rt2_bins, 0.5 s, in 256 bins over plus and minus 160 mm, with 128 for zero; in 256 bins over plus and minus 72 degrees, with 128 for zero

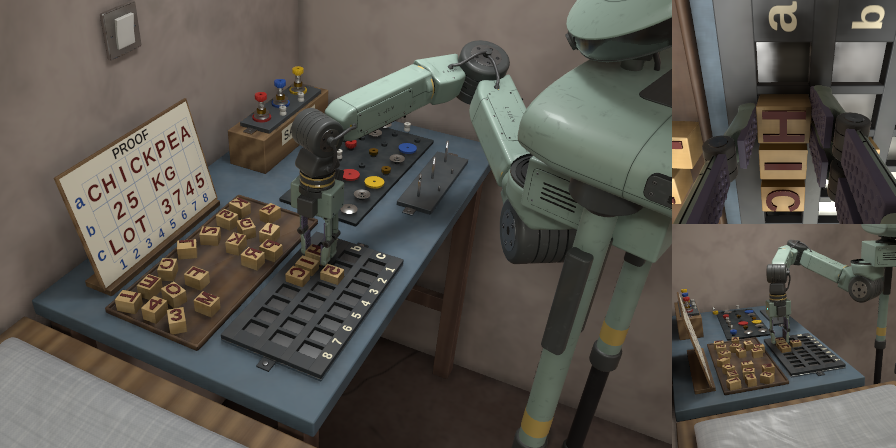R 590 145 41, 0 0 -100, -97 -26 0, 35. Base. Camera -145 913 852, 54 -61 -58, -74 -68 2

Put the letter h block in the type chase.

0 128 128 125 128 128 128 148 128 128 128
